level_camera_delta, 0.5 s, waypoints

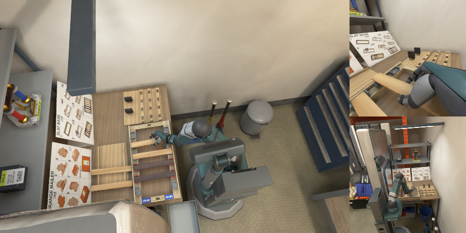R -210 1559 503, -70 65 -30, -39 1 92, 20, tips 15 23 124, 15 72 125, 6 45 63. Base. Camera 1640, -3 91 40, 100 3 0

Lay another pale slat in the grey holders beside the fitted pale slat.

R500506499496502501486t502519495i503480495m500500500
